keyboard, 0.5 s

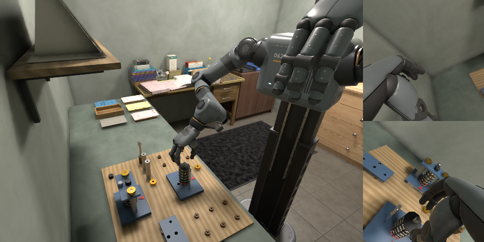R 20 517 627, 0 100 -1, -88 -1 -47, 50, tips 17 13 124, 27 80 125, 6 80 125, -13 40 67. L 192 88 296, 0 100 0, 76 0 65, 96, tips 17 13 122, 29 -106 123, 6 -107 125, -18 -107 121. Base. Camera 674, 1 48 88, 100 -1 0

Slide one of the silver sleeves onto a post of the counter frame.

R> a65 r11 w20 q4 x11 thumb 0 8 0 index 0 -6 0 middle 0 -6 0 ring 0 0 -1
